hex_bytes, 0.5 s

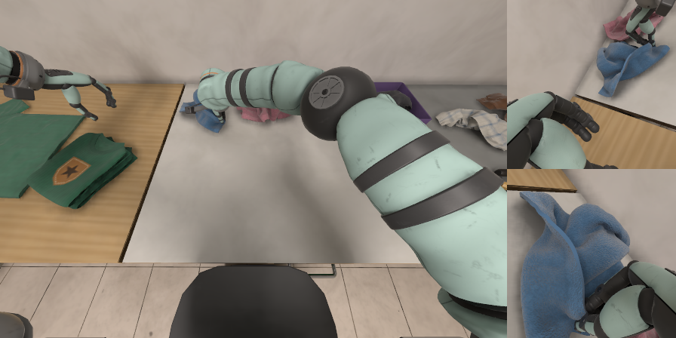R -114 421 468, 0 100 1, -12 -1 99, 0, tips 11 33 105, 19 40 105, 4 41 105. L -384 288 354, 1 100 0, -41 1 -91, 40, tips 13 -13 104, 18 -65 105, 3 -65 105. Base. Head 0 45. Camera 1264, 0 85 52, 100 0 0

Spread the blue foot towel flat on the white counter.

7F37ED7FB800800800FFF8008008008008008008008008008008008008008008007F7800800800800800800800800800800800800800800
